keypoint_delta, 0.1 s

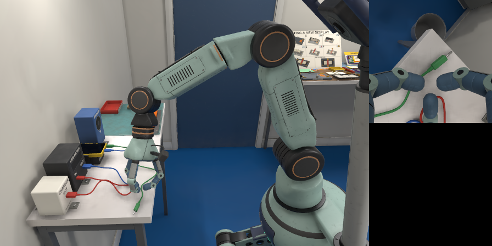R -135 478 505, -9 91 -40, -95 -20 -25, 17, tips 0 -16 133, 15 8 133, -14 8 132. Base. Camera 516, -1 47 88, 100 2 0

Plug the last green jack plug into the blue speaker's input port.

R499510494506500501499497495t500500500i500500500m500500500 B500500500
